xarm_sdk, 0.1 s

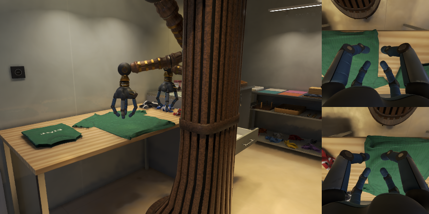R 377 -185 956, 7 0 -100, 71 71 4, 53, tips 0 -36 179, 36 0 179, 0 36 179, -36 0 179. L 377 209 956, 6 0 -100, -70 71 -4, 53, tips 0 36 179, 36 0 179, 0 -36 178, -36 0 178. Base. Camera -752 1047 1319, 68 -70 -22, -72 -69 0
right.set_servo_cartesian([376.7, -185.4, 955.7, 177.5, 2.8, 134.8])
right.set_gripper_position(229)
right.move_thumb(0.0, -36.4, 179.0)
right.move_index(36.2, -0.4, 179.3)
right.move_middle(-0.1, 35.9, 179.1)
right.move_ring(-35.8, -0.4, 179.1)
left.set_servo_cartesian([377.5, 209.2, 956.0, -177.6, 2.7, -135.2])
left.set_gripper_position(229)
left.move_thumb(0.0, 36.2, 178.8)
left.move_index(35.9, -0.1, 178.6)
left.move_middle(-0.2, -35.9, 178.5)
left.move_ring(-35.8, -0.1, 178.4)
base.move(0.0, 0.0, 0.0)

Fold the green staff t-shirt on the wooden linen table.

right.set_servo_cartesian([386.6, -171.0, 986.6, 176.4, 3.3, 134.8])
right.set_gripper_position(243)
right.move_thumb(0.0, -38.0, 179.0)
right.move_index(37.4, -0.4, 179.3)
right.move_middle(-0.1, 37.7, 179.1)
right.move_ring(-37.1, -0.3, 179.1)
left.set_servo_cartesian([386.8, 208.8, 985.7, -176.5, 3.5, -135.1])
left.set_gripper_position(242)
left.move_thumb(0.0, 37.4, 178.8)
left.move_index(37.2, -0.1, 178.6)
left.move_middle(-0.2, -37.2, 178.6)
left.move_ring(-37.1, -0.1, 178.4)
base.move(0.1, 0.0, 0.0)
